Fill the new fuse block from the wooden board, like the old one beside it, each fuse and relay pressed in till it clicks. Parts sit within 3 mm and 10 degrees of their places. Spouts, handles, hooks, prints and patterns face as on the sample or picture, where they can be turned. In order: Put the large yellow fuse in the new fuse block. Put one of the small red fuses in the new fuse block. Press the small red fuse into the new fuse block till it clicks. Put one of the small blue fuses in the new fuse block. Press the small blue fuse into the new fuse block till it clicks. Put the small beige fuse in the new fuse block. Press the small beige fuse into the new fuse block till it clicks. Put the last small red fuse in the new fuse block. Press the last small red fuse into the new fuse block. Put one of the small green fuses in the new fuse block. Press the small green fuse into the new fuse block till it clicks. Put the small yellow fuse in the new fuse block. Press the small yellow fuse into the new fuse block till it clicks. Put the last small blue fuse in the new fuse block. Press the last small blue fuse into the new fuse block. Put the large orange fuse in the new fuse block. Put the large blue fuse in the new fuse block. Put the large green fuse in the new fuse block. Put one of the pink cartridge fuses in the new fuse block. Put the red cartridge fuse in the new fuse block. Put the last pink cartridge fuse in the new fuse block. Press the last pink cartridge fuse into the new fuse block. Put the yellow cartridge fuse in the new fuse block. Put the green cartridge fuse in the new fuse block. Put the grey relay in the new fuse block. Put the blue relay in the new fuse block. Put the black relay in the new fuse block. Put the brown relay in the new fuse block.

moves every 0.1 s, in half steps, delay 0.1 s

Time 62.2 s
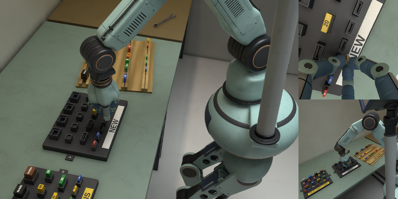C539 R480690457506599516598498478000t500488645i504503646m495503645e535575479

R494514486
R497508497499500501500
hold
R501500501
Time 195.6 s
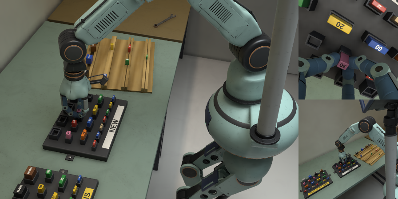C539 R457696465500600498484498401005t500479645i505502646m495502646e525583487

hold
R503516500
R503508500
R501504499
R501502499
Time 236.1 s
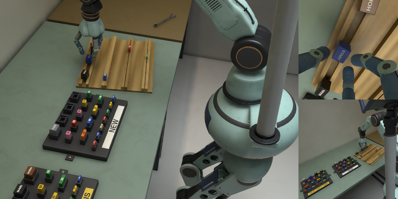C539 R458693550499600500600501492028t500461647i512507646m489507647e527584524

hold
R499506499
R500514500
R500520500
R500524500
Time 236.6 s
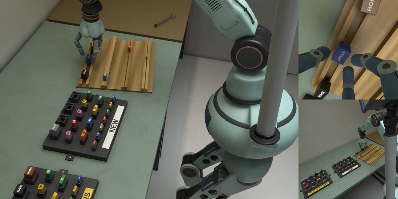C539 R458695549499600500600501492028t500461647i512507646m489507647e526585524

R501518499
R500510500
R500504500
hold
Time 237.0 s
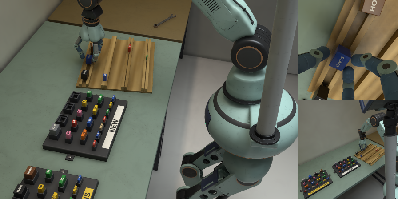C539 R458699549499600500600501492028t500461647i512507646m489507647e525586524

hold
Rt500505500i496498500m504497500
hold
Rt500505500i496498500m504497500
Rt500505500i496497500m505497500
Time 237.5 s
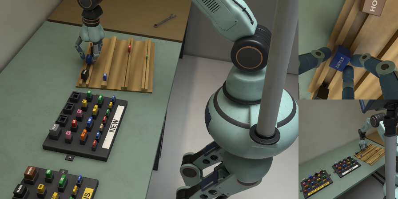C539 R458699549499600500600501492021t500465647i509505647m491505647e525586524

Rt500505500i496497500m505498500
Rt500505500i496497500
Rt500506498i492496495m508496495
R500498500t500518493i478488483m522487482
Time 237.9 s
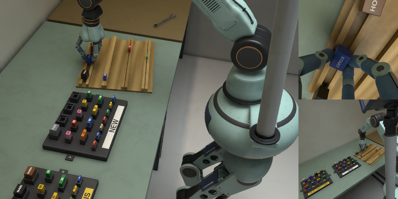C539 R458699549499600500600501492016t500468647i507504648m494504648e525586524

R500494500t500529486i468482468m533481467
R500486500t500531484i466481465m535480464
R500466494500494500500t500532484i466481466
R497448486500484500500
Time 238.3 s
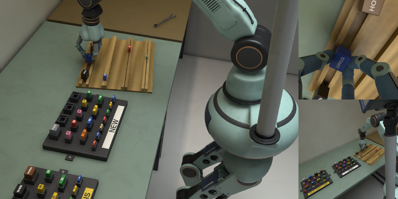C539 R458697549499600500600501492011t500470646i505502646m495502646e525585524

R492446462500460500500t500530485
R487458441500438500500
R487476430500426500500
R487490427500422500500
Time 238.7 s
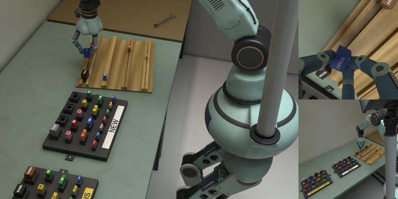C539 R456687542499600500598501521011t500471646i505502646m495502646e529580519

R486496428500422500500
R486498428500422500500
R487500427500420500500
R487500427500420500500
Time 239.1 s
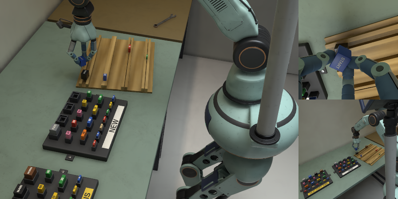C539 R453685526499600501569500572011t500471646i505502646m496502646e528579512

R486500428500422500500
R486500428500422500500
R486500428500422500500
R486500428500422500500
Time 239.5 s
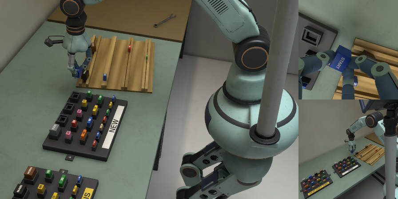C539 R450685507499600501507499600011t500471646i505502646m496502646e526580504

R486500428499422501500
R486500428499422501500
R486500428500420500500
R486500428500422500500
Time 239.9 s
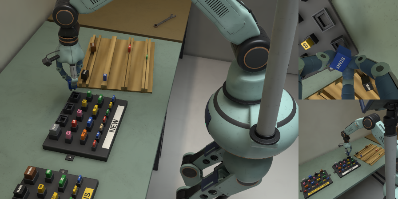C539 R448685493498600501456499590011t500471646i505502646m495502646e525581499

R487502427500420500500
R486500428500422500500
R484502427500428500500
R486506428500436500500
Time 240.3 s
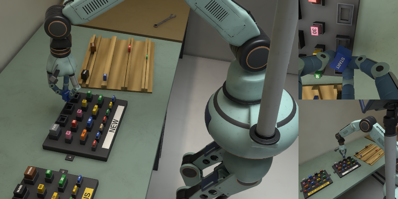C539 R444685475498600500410498543011t500471646i505502646m495502646e522586490

R489514439500458500500
R492518456500480500500
R495516476
R498508493
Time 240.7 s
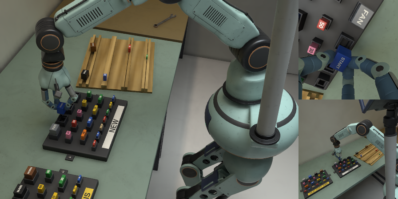C539 R442688463498600501401498517011t500471646i505502646m496502646e519590485

R500504500499500501500
hold
hold
R500500500
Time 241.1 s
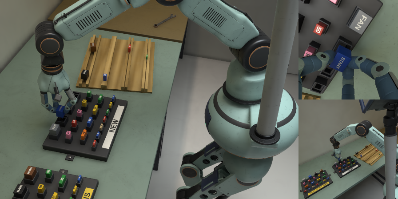C539 R442689463498600500401498517011t500471646i505502646m495502646e519590485

R500502500
R501512501
R500520503501502499500
R500520503
R499514501
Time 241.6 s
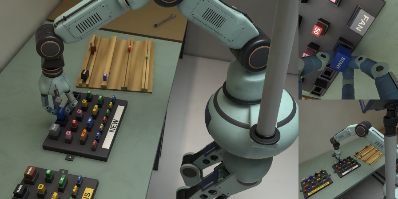C539 R442693463498600501402498518011t500471646i505502646m496502646e518592485

R500512500
R500516500
R500520500
R500524500
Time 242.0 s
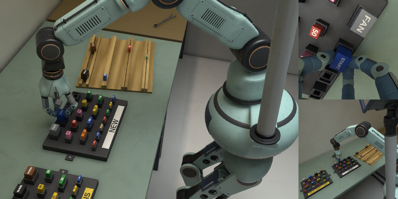C539 R442694463498600500402498518011t500471645i505503646m496503646e518592485

R500528500
R500532500
hold
hold
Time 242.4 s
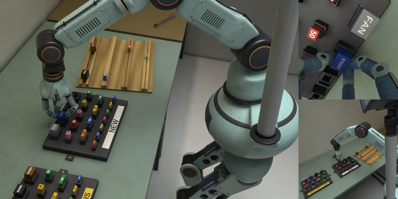C539 R442696463498600500402498518010t500471645i505503645m496503646e517594485

R499514501
R499506501
R500502500
R500498500
hold
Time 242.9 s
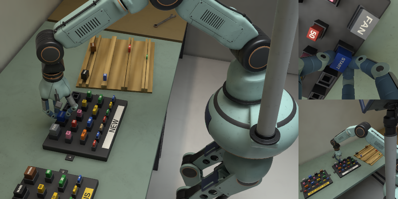C539 R442696463499600501402499518011t500471645i505503646m496503646e517593485

hold
Rt500491500i497499496m504497495
Rt500486500i507504501m493504501
Rt500482500
Rt500489500
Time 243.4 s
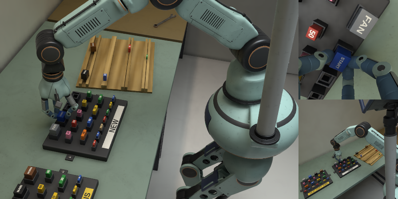C539 R442696463498600501402498518021t500462645i508504645m493504645e517593485

Rt500500501m496502501
Rt500506501m498501500
hold
hold
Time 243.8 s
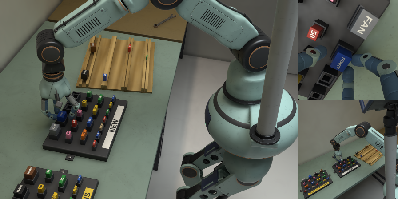C539 R442696463498600501402498517029t500459646i512506647m488507647e517593485

hold
hold
R500496500
R500488500
R499468501
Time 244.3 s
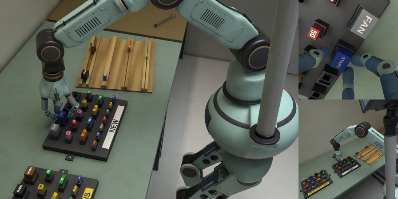C539 R442694463498600501402498518029t500461646i512507647m488507647e518592485

R502450507
R506446534
R510454565
R512472589
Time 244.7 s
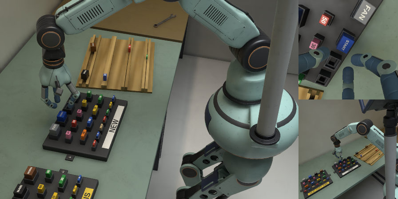C539 R443684470498600501402498517029t500461646i512507647m488507647e522586489

R513490599
R515500600500502497500
R515502600
R514500602
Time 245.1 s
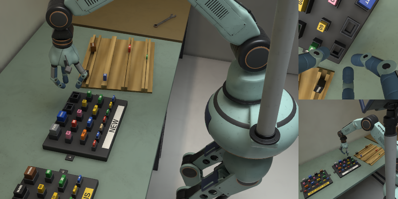C539 R446683490499600500402499518029t500461646i512507647m488507647e524582496

R515500600
R516500601500502500500
R513504599
R512520586
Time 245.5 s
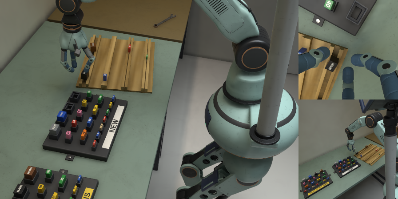C539 R449683512499600500402499519029t500461646i512507647m488507647e526580506

R510538568
R505544541
R502542516
R501530501
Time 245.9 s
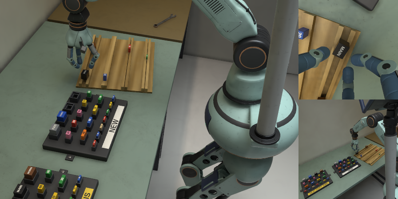C539 R450690525499600500402499519029t500461646i512507647m488507647e525582512

R500514497
hold
R500500500
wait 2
R499506501
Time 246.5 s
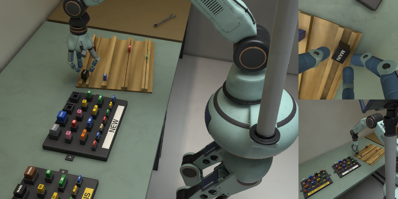C539 R450693525499600500402499519029t500461646i512507647m488507647e524584513

R499514501500502500500
R499522501
R501524501
R501518501
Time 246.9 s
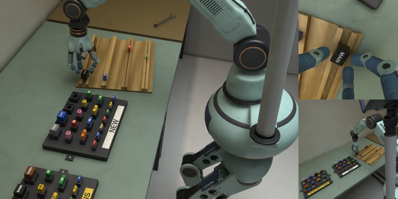C539 R450696525499600500402499520029t500461646i512507647m488507647e522585513

R500510500
hold
hold
hold
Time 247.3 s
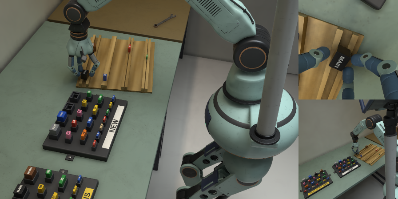C539 R450699525499600500402499520029t500461646i512507647m488507647e522586513

Rt500504500i496498500m504498500
hold
Rt500504500i495498500m504498500
Rt500504501i495498500m505497500
Rt500504501i495497500
Rt500504500m505497500
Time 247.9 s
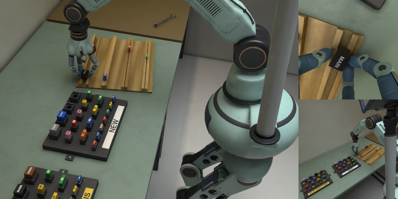C539 R450699525499600500402499520019t500466646i507505647m492505647e522586513

hold
R500498500t500513495i485491489m515491489
R500496500t500524490i472484476m528484476
R500488500t500532484i464480462m536480462
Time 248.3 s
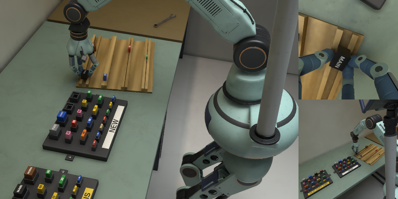C539 R450698525499600500402499520013t500469646i506502647m494502647e522586513

R498468496i465481464m535481464
R497450486
R496446458
R491454428500498500500
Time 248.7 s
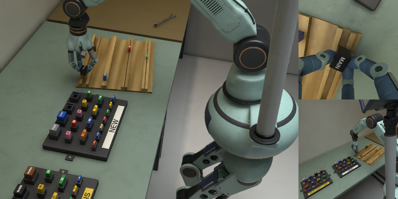C539 R450691523499600500402499520011t500471645i505502646m495502646e525582511

R487472407
R487488401500498500500
R485496397
R486500398499498501500
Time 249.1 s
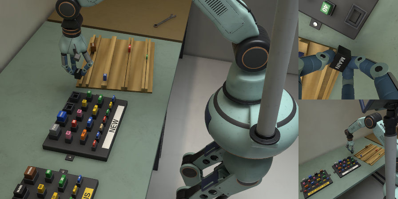C539 R447685502499600501402499519011t500471645i505502646m495502646e525582502

R488504403
R488508414499498501500
R492514437
R493518458
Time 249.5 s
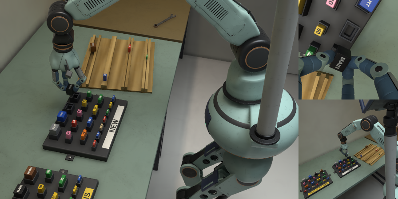C539 R445686482498600500402498517011t500471645i505502646m495502646e523584494

R497514477
R500510494
hold
hold
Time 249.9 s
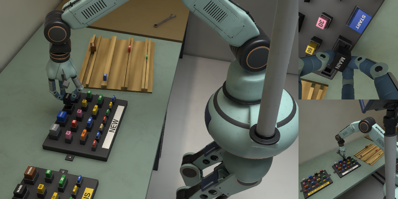C539 R444689478498600500402498517011t500471645i505502646m495502646e522586492

hold
R500512500
R501522501500502503500
R501520501
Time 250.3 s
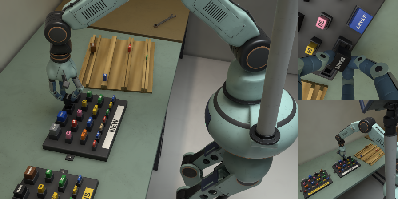C539 R445691478497600500402497517011t500471645i505502646m495502646e521586492

R500512500
R500514500
R500516500
R499520501
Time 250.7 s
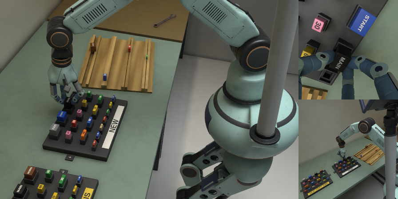C539 R445694478496600500402496518011t500471645i505502646m495502646e521587492

R499522501
R500526500
R500532500
hold
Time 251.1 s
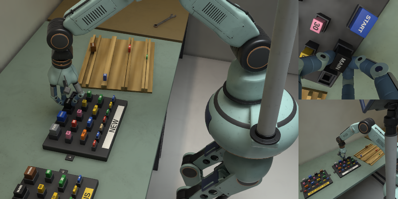C539 R445695478496600500402497518010t500471645i505502646m495503646e520588492

Rm534481465
R500516500
R500508500
R500502500
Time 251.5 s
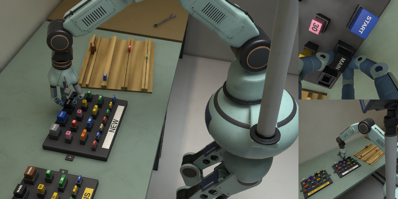C539 R445696478497600500402497518010t500471645i505502646m495502646e520588492

R500500500500500500500
R500500500
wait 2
Rt500491500i496498495m504498495
Rt500486500i507505501m493504501
R500500500t500482500
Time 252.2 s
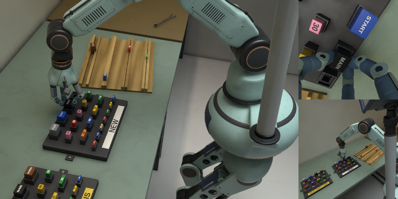C539 R444696478497600500402497518014t500468645i506503646m494503646e520588492

Rt500488500
Rt500500501
Rt500506501
hold
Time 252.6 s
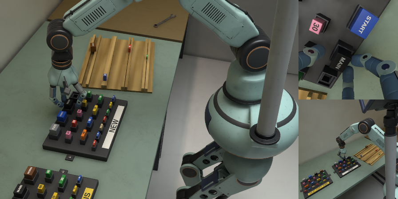C539 R445696478497600500402497518032t500454645i511507647m489506647e520588492

Rt500503501
hold
hold
hold
R500496500
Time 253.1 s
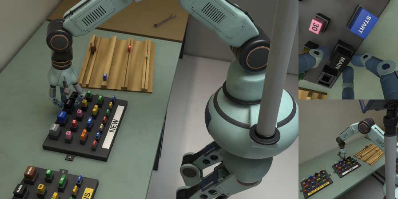C539 R444696478497600500402497518028t500460647i512507647m489506647e520588492

R500486500
R500466506
R502450516
R504454548500496500500
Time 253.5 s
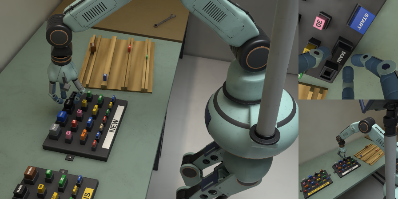C539 R444690479497600500402497518028t500460647i512507647m489506647e521586492

R507470582501490499500
R508484599501488499500
R506494603501488499500
R509500606501486499500
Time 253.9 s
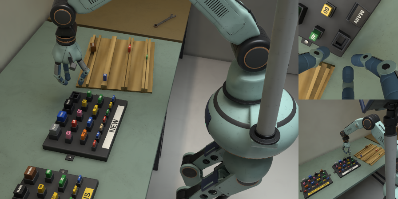C539 R446684497497600500401497511028t500460647i512507647m489506647e525582499

R509502606501486499500
R508500607501486499500
R509500606501486499500
R509500606500486500500
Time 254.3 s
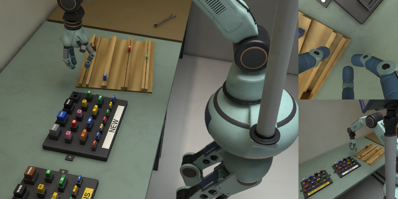C539 R448684520498600500400498500028t500460647i512507647m489506647e525581509

R508500605500486500500
R509500606501486499500
R508502605501486499500
R508500605501486499500
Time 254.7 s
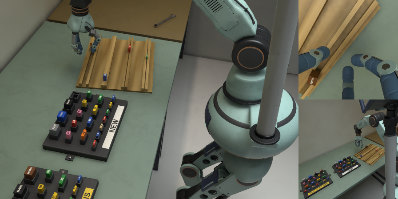C539 R450685547499600500401499488028t500460647i512507647m489506647e525585522

R509502603501488499500
R509512597501490499500
R507524585501492501500
R503536555501494501500
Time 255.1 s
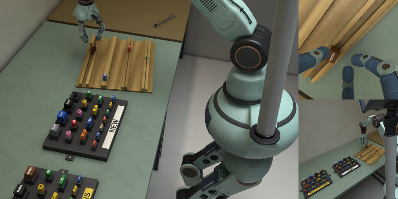C539 R451687568499600500402499480028t500460647i512507647m489506647e524591532

R501540525
R500528506
R500512500
R500504500
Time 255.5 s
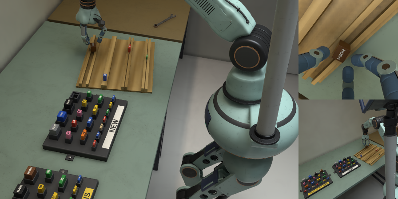C539 R451693571499600500402499479028t500460647i512507647m489506647e522594534

hold
hold
hold
R500506500
R500514500
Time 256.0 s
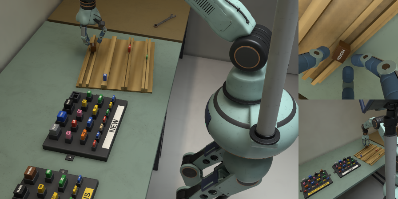C539 R451694571499600500402499479028t500460647i512507647m489506647e522595535

R500520500
R499524499
R499520499
R501510499
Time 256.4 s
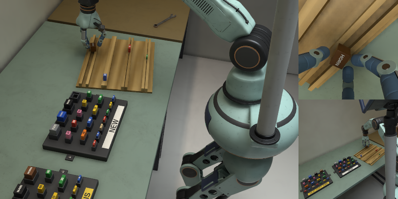C539 R451698571499600500402499479028t500460647i512507647m489506647e521596535

hold
R500500500
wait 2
Rt500505500i495497500m505497500
hold
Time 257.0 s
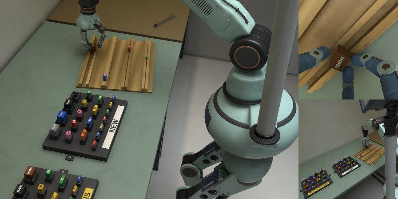C539 R451699571499600500402499479028t500461647i512507647m489506647e521597535

Rt500505500m505497500
Rt500505500i495497499m505497499
Rt500505500
Rt500505500
